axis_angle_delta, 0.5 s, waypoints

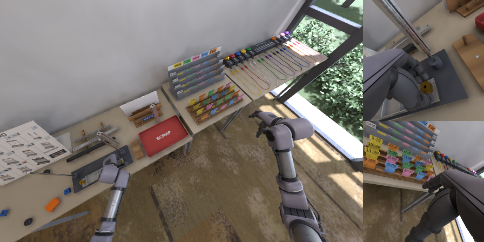R 500 -400 286, 0 0 -100, 100 0 0, 96, tips 15 -12 123, 26 105 124, 5 106 125, -16 106 122, -40 102 103. L 346 409 48, 0 -1 -100, -76 -65 1, 30, tips 15 -24 124, 22 -69 125, 5 -69 125, -11 -40 62, -27 -37 56. Base. Head 0 63. Camera 223 0 885, 45 0 -89, 0 -100 0

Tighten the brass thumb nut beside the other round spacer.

right position: 0.0 0.0 0.0; rotation: 0.81 0.58 -0.11 0.1; thumb: 0.0 0.0 0.0
left position: 0.1 0.0 0.0; rotation: 0.00 0.00 1.00 63.0; gripper: 1.8; thumb: 0.0 -0.6 0.0; index: 0.0 0.6 0.0; middle: 0.0 0.6 0.0; ring: 0.0 0.0 0.3; little: 0.0 0.0 0.4
base: 0.0 0.0 0.0
